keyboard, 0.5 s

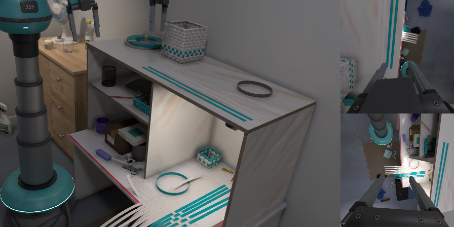R -260 319 1169, 11 99 12, 84 -16 52, 70. L -21 324 1417, 2 98 -20, -61 -15 -78, 62. Camera 1569, 5 45 89, 99 -11 0

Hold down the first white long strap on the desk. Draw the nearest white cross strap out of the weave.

R> d19 f53 w19 i9 e11 l7 x6 L> a15 f44 s16 k14 q14 x10
